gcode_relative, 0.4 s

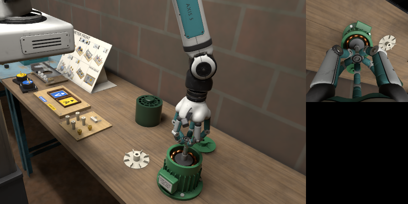R 385 -381 973, 0 0 -100, 53 85 0, 27, tips 0 -21 144, 21 -7 144, 13 18 144, -12 17 144, -20 -5 144. Base. Camera -165 -714 1437, 65 59 -48, 70 -71 9

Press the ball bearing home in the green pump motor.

G91 G1 X0.2 Y-0.4 Z-30.4 A0.0 B0.0 C0.0 S12.4
